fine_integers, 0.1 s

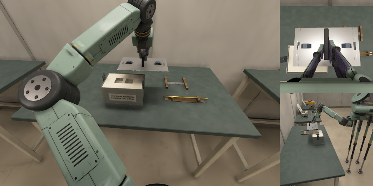R 790 227 274, 50 14 -85, 28 -96 0, 13. Base. Camera 236 31 516, 71 28 -65, 36 -93 0
78997,22719,27449,-29266,-4129,-8186,1346,0,0,0

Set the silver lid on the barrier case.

74728,26532,27649,-29224,-4161,-8246,0,-2,0,0
